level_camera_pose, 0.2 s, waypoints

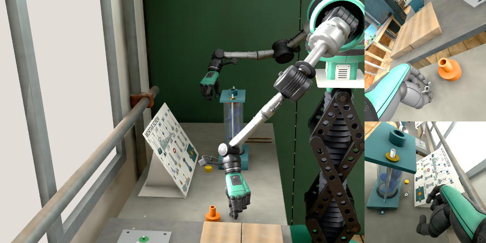R 123 543 1913, 8 100 -6, -58 0 -82, 19, tips 17 23 107, 17 70 108, 6 44 74, -10 40 66, -21 39 59. L 143 780 1285, 0 100 0, -17 0 99, 12, tips 15 -28 124, 15 -67 125, 6 -43 74, -10 -40 66, -21 -39 60. Base. Camera 795, -2 32 95, 100 5 0
R531636728508600494442500418019t500500500i500500500m500500500r500500500l500500500 L536695571500600500483500599012t500500500i500500500m500500500r500500500l500500500 B500500500

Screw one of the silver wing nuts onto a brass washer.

Rt500500501m500500499l500500499 L536695571500600500483500599007t500497500i500504500l500500499
